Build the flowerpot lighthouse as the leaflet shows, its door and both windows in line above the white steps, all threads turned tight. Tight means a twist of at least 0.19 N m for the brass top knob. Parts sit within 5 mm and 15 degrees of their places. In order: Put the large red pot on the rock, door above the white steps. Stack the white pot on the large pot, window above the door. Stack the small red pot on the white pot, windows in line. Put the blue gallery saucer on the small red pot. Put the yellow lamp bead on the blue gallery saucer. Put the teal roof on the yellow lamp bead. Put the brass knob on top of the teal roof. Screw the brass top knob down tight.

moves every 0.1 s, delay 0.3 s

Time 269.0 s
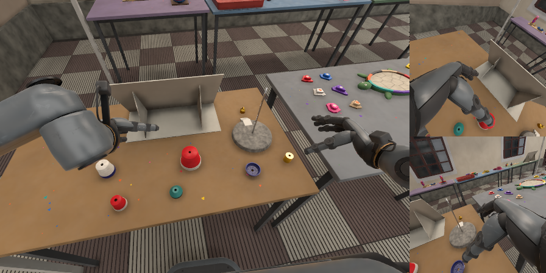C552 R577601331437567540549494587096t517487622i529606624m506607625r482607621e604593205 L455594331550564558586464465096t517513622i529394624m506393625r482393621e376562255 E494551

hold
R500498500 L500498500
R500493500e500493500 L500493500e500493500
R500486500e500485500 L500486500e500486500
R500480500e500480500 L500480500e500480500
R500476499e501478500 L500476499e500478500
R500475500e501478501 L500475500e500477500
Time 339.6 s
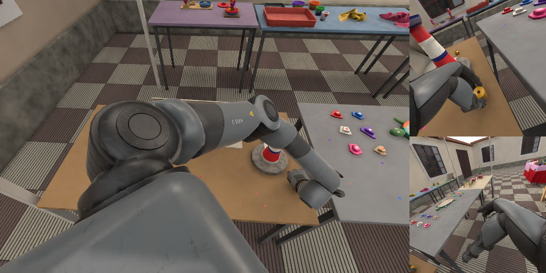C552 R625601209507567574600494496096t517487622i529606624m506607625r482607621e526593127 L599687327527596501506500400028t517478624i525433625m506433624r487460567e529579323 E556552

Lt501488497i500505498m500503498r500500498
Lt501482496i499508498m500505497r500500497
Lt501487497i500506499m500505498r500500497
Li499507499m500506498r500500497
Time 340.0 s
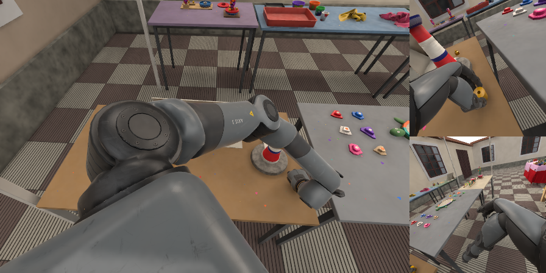C552 R625601209507567574600494496096t517487622i529606624m506607625r482607621e526593127 L599687327527596501506500400024t517476624i525435624m506436625r487460567e529579323 E556552

Lt501488497r500500497
Lt501487497m500507498r500500497
L500498500i499508498r500500497
L499488501500499500500t501486497
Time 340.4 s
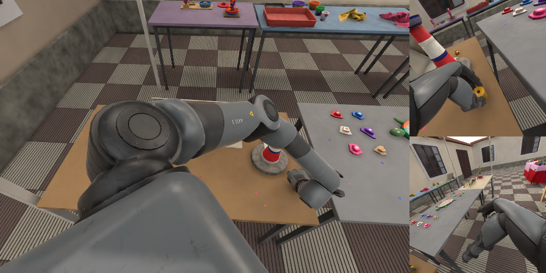C552 R625601209507567574600494496096t517487622i529606624m506607625r482607621e526593127 L599687327527596501506500400022t517474623i525435625m506436624r487460563e529579323 E556552

L499476501500496500500m500507497r500499497
L498463502500493500500t501484496i499508497
L496454503500490500500m500508497
L494448505500486500500t501482495i499509497r500499499
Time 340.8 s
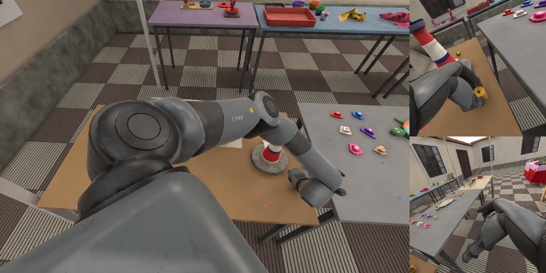C552 R625601209507567574600494496096t517487622i529606624m506607625r482607621e526593127 L599683328527596502508500400022t517474623i525436625m506436625r487460559e529577324 E556552

L491446507500482500500
L488447511500480501500r500499499
L486449514499479501500
L482451518499479500500
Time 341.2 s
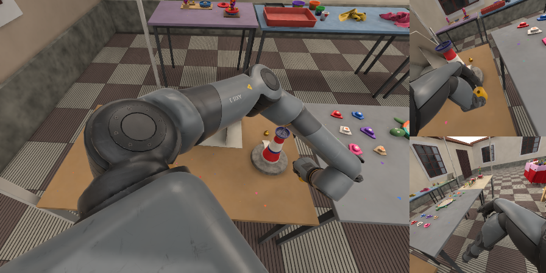C552 R625601209507567574600494496096t517487622i529606624m506607625r482607621e526593127 L597662330527596507525500403022t516474623i525436624m506436624r487458557e528565331 E556552

L478454521500479500500
L475457524500479501500
L473460527500479501500
L472465528500480500500
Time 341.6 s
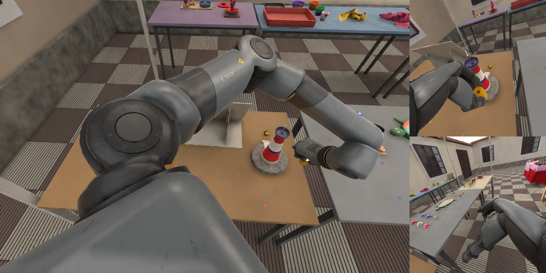C552 R625601209507567574600494496096t517487622i529606624m506607625r482607621e526593127 L590640337523596514554500416021t516474623i525436624m506436624r486457556e523554338 E556552

L473469527500481500500
L477478522500485501500
L484487516500490501500
L491493509500494500500
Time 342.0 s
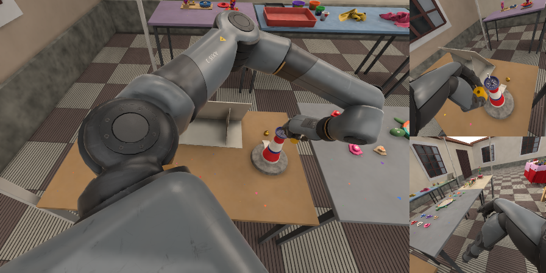C552 R625601209507567574600494496096t517487622i529606624m506607625r482607621e526593127 L578624349518596521577500436021t516474623i525436624m506436624r486457556e514545345 E556552

L496496505500497500500
L498499502
hold
hold
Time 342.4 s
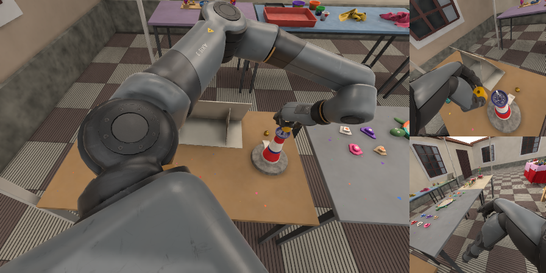C552 R625601209507567574600494496096t517487622i529606624m506607625r482607621e526593126 L572618355514596523585500447021t516474623i525436624m506436624r486457556e508542347 E556552

hold
L504500507499499501500
L509500514
L513500519498500502500
L514501522498501503500
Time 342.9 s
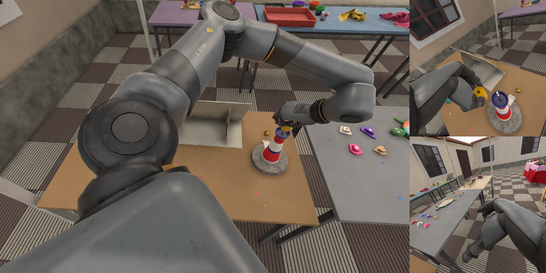C552 R625601209507567574600494496096t517487622i529606624m506607625r482607621e526593127 L571618356514596523585500447021t516474623i525436624m506436624r486457556e507542348 E556552

L510504516
L504508507500500500500
L500510501
L499510500t503483495
